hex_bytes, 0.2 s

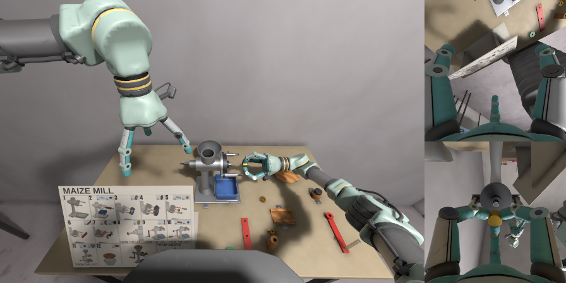R 127 502 443, -100 3 1, -2 -50 -87, 18, tips 0 -18 131, 14 8 132, -15 8 132. L -143 269 289, 0 100 0, 100 0 -1, 142, tips 0 82 147, 71 -41 147, -71 -41 147. Base. Camera 1468, 0 65 76, 100 0 0

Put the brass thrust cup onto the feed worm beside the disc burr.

7F48058E17F87F2800FA58008008008008008008008008008017F7802800800800000800800800800800800800800800800800800
